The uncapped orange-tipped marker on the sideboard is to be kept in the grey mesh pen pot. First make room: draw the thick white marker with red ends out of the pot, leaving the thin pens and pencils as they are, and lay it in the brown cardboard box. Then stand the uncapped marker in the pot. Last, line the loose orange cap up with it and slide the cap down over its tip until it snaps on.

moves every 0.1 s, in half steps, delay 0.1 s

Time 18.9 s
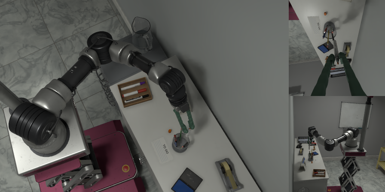C569 R526819339527587458584499554014e435779413

R496520502500500498500e509504493
R494540503500500496500e502502498
R494558501500500496500e502510496
R496570500e507514493
R498574500e509522489
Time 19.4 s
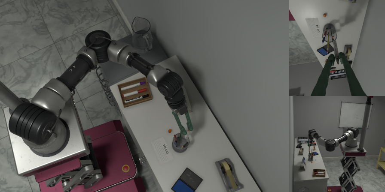C569 R526832340529586458584498554014e432780414

R498574500e513520487
R496566500e518514486
R496556500e518516486
R496552500e520516484
R496552498e522510484
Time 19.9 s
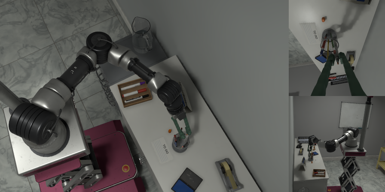C569 R526849340529586458584498554014e431782414

R498544500
R498536500
R496528500
R496518500e522504486
hold
